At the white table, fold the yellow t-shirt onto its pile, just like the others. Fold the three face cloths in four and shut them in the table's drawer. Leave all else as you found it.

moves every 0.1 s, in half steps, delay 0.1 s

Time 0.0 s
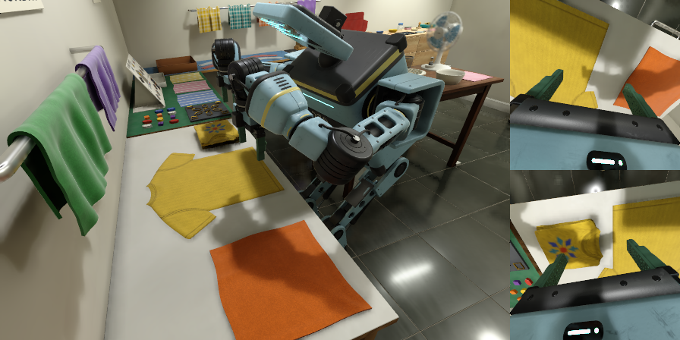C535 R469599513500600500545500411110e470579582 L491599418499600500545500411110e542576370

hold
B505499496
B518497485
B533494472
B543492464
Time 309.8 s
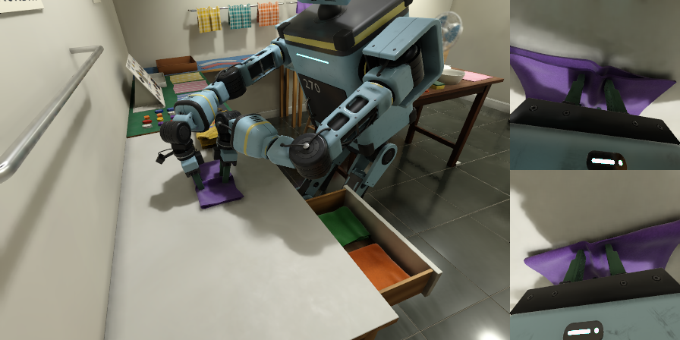C535 R444642435517598506467500594037e473571497 L463642443480598493533500406037e531592396

hold
hold
hold
R500508500500500500494 L500510498500500498494
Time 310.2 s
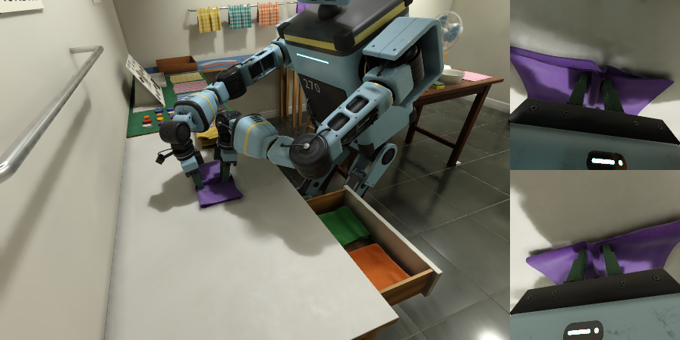C535 R444642435518598506467500594030e473571496 L463642443480598493533500406029e531592395

hold
hold
L501508496498500500500
R500508500500500500492 L501508496498500500493
hold
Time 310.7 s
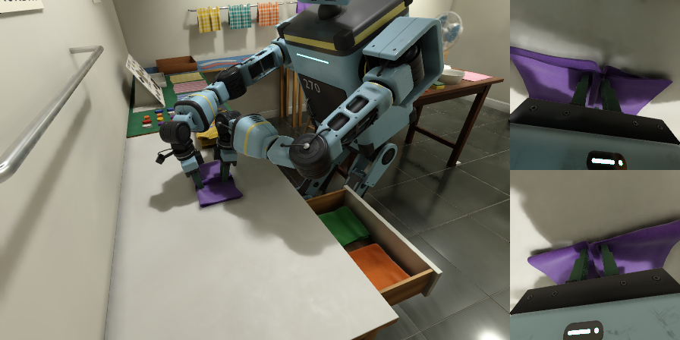C535 R444642435518598506467500594024e473571496 L463642443480598493533500406024e531592396

R500510502 L499510498
hold
R500508502500500498493 L500508498500500500492
hold
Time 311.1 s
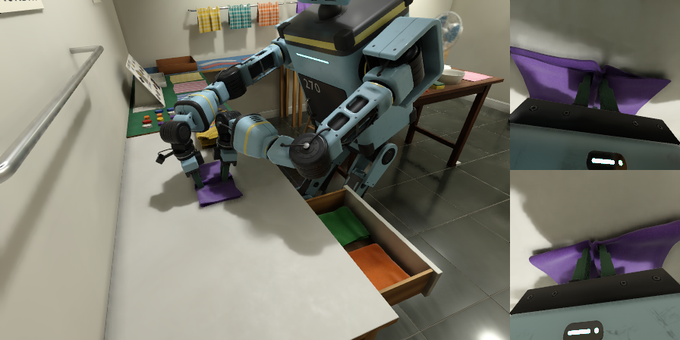C535 R444642435518598506467500594013e473571496 L463642443480598493533500406013e531592396

hold
R500510502
R500510502500500500494 L500510498500500498494
L500510498500500498494
hold
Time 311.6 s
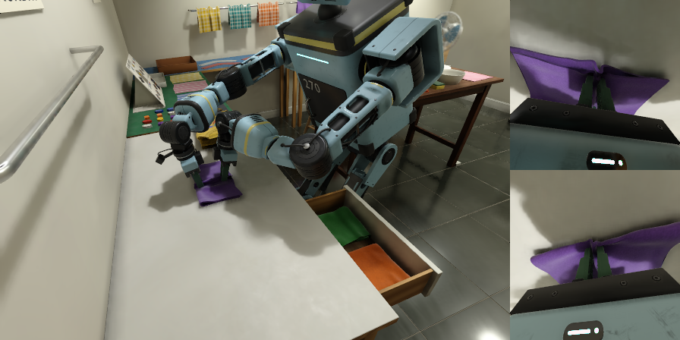C535 R444642435518598506467501594009e473571496 L463642443480598493533500406010e531592395

R500508502
R500508502502500500495 L500510498498500500495
R500510502
hold
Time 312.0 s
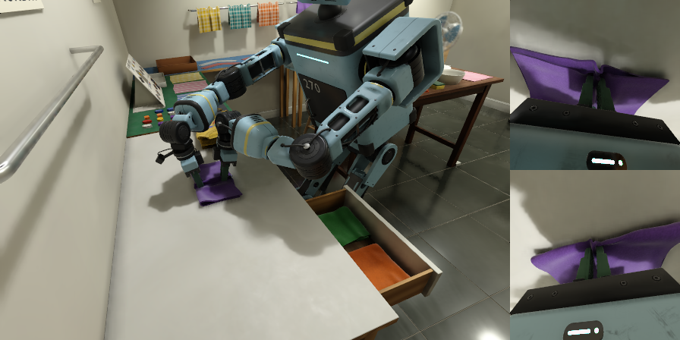C535 R444642435518598506466500594008e473571496 L462642443479598493533500406009e531592395

L502508499500500498500
hold
hold
R499498504 L500498498499498498500
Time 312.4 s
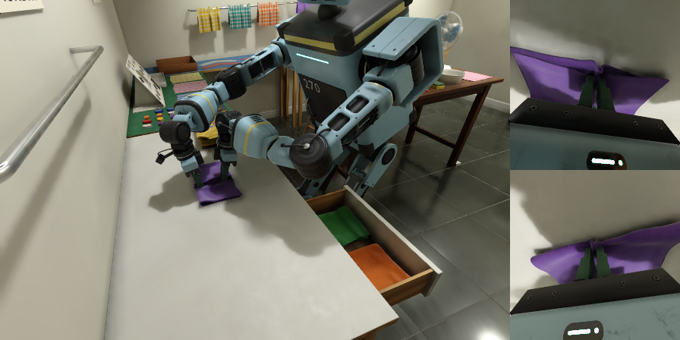C535 R444642435518598506466500594008e473571496 L462642443479598493533500406009e531592395

R499488504500498498500 L502488499498496500500
R499480504500496498500 L502480499500494500500
R499474504502496499500 L501476496500494500500
R500468502 L500470498
